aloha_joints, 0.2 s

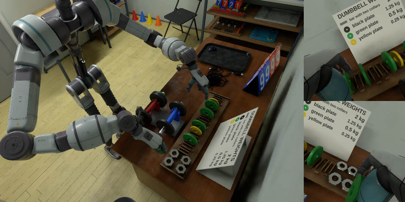R joints 61 52 -71 112 31 -62 70, 660 -171 142, 2 14 -99, 100 -3 1, 57, tips 22 6 154, 21 110 155, 9 56 79. L joints 32 41 -24 107 37 -71 32, 683 268 154, -2 -15 -99, -100 2 1, 73, tips 21 5 153, 22 -121 154, 9 -55 92. Torso joints 551. Base. Camera 990 -549 1090, -42 50 -75, 82 56 -9
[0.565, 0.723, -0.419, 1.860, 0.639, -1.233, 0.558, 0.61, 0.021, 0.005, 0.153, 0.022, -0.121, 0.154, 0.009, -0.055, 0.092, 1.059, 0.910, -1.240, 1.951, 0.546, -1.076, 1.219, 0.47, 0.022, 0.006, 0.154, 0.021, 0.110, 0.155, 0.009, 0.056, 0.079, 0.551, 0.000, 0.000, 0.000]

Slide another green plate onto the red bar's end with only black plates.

[0.646, 0.684, -0.440, 1.705, 0.656, -1.180, 0.479, 0.61, 0.022, 0.006, 0.153, 0.022, -0.121, 0.154, 0.009, -0.055, 0.092, 1.003, 1.003, -1.244, 2.059, 0.509, -1.065, 1.265, 0.34, 0.024, 0.047, 0.149, 0.025, 0.070, 0.150, 0.009, 0.055, 0.080, 0.551, 0.000, 0.000, 0.000]
